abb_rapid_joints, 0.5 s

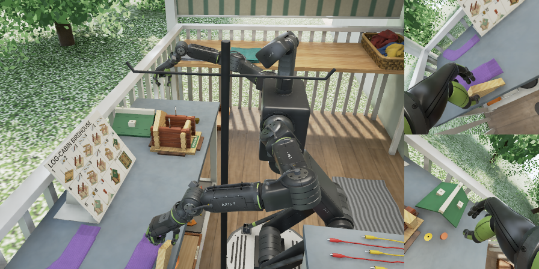R joints 95 55 -79 64 82 -67 11, 630 -422 230, 2 4 -100, 100 -1 2, 37, tips 15 21 124, 23 72 125, 7 73 125, -10 40 66, -21 39 59. L joints 49 105 -64 108 90 -37 8, 385 517 96, 0 1 -100, -100 -1 0, 37, tips 15 -21 124, 23 -73 125, 6 -73 125, -10 -40 66, -21 -39 59. Torso joints 387. Base. Camera 128 1206 942, 15 -84 -53, -99 -16 -3
T_ROB_R: MoveAbsJ [95.5,54.9,-79.1,63.8,81.9,-67.0,10.6], vmax, fine, tool0;
T_ROB_R: g_MoveTo 36.9;
T_ROB_R: Set_thumb [15.1,20.6,124.4];
T_ROB_R: Set_index [23.2,72.2,125.4];
T_ROB_R: Set_middle [6.8,72.8,125.4];
T_ROB_R: Set_ring [-9.8,40.2,66.0];
T_ROB_R: Set_little [-21.1,39.0,59.5];
T_ROB_L: MoveAbsJ [49.1,104.8,-64.4,107.6,89.8,-36.7,7.8], vmax, fine, tool0;
T_ROB_L: g_MoveTo 37.2;
T_ROB_L: Set_thumb [15.0,-20.8,124.0];
T_ROB_L: Set_index [23.4,-73.1,125.1];
T_ROB_L: Set_middle [5.9,-72.9,124.9];
T_ROB_L: Set_ring [-9.8,-40.3,66.2];
T_ROB_L: Set_little [-21.1,-39.4,59.1];
Set_torso [386.8];
Set_base [0.0,0.0,0.0];

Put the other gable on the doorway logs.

T_ROB_R: MoveAbsJ [95.5,54.9,-79.1,63.9,81.9,-67.0,10.6], vmax, fine, tool0;
T_ROB_R: g_MoveTo 37.0;
T_ROB_R: Set_thumb [15.2,20.8,123.6];
T_ROB_R: Set_index [23.2,72.7,126.1];
T_ROB_R: Set_middle [6.9,72.7,125.5];
T_ROB_R: Set_ring [-9.9,40.3,65.7];
T_ROB_R: Set_little [-21.6,39.0,59.6];
T_ROB_L: MoveAbsJ [46.7,101.8,-67.3,105.5,86.7,-31.8,8.3], vmax, fine, tool0;
T_ROB_L: g_MoveTo 37.5;
T_ROB_L: Set_thumb [15.1,-20.5,124.1];
T_ROB_L: Set_index [23.4,-73.3,125.2];
T_ROB_L: Set_middle [5.9,-73.1,125.0];
T_ROB_L: Set_ring [-9.8,-40.4,66.6];
T_ROB_L: Set_little [-20.9,-39.4,59.0];
Set_base [0.0,0.1,0.0];
